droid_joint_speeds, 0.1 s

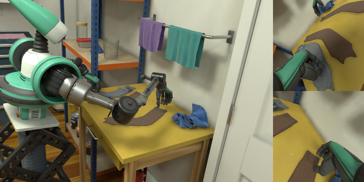R joints 67 38 -50 78 57 -66 8, 656 -199 913, 0 0 -100, 93 36 0, 36, tips 15 21 124, 21 72 125, 4 72 125, -12 73 122, -28 75 110. L joints 37 77 -43 132 58 -53 23, 422 197 878, 1 0 -100, -85 53 -1, 1, tips 16 -41 122, 21 -57 124, 4 -57 124, -12 -54 122, -28 -56 109. Torso joints 238. Base. Camera -272 -1127 1515, 58 72 -38, 80 -60 7

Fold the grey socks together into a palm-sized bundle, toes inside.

[0.00, 0.01, 0.00, 0.01, 0.00, 0.00, 0.00, 0.63, 0.000, 0.000, 0.000, 0.000, 0.000, 0.000, 0.000, 0.000, 0.000, 0.000, 0.000, 0.000, 0.000, 0.000, 0.000, 0.09, -0.03, 0.06, 0.02, 0.08, -0.17, 0.08, 1.00, 0.000, 0.000, 0.000, 0.000, 0.000, 0.000, 0.000, 0.000, 0.000, 0.000, 0.000, 0.000, 0.000, 0.000, 0.000, 0.000, 0.000, 0.000, 0.00]
